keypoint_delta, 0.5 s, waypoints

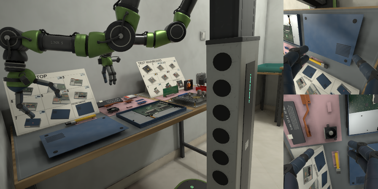R -203 157 1030, 0 100 0, 56 0 -83, 74, tips 0 -46 145, 12 45 147, -12 45 147. L -377 163 647, 38 88 28, -70 48 -53, 96, tips 0 57 145, 12 -56 146, -12 -55 146. Base. Camera 343, -2 24 97, 100 9 0

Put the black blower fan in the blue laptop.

R500601500496500505501500497t500499500i500500500m500500500 L500582500496502498503497503t500500500i500500500m500499500 B500500500
